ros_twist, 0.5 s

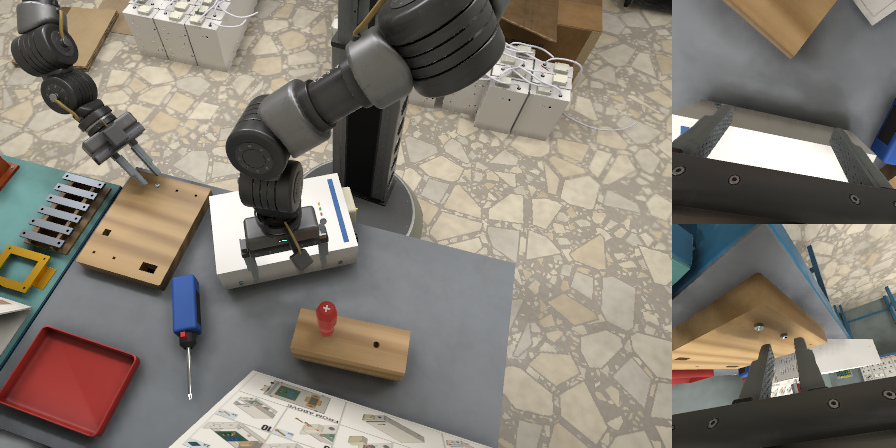R 487 -289 54, 21 72 -67, -96 28 0, 24. L 574 85 100, 8 7 -99, 58 -81 0, 109. Base. Camera 847 284 794, -47 -19 -86, -38 92 0

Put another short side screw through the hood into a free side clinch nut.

right_twist: {linear: {x: 0.004, y: 0.020, z: -0.017}, angular: {x: 0.00, y: 0.00, z: 0.00}}
right_gripper: {position: 0.024}
left_twist: {linear: {x: 0.000, y: 0.000, z: 0.000}, angular: {x: 0.00, y: 0.00, z: 0.00}}
left_gripper: {position: 0.109}
cmd_vel: {linear: {x: 0.000, y: 0.000}, angular: {z: 0.000}}
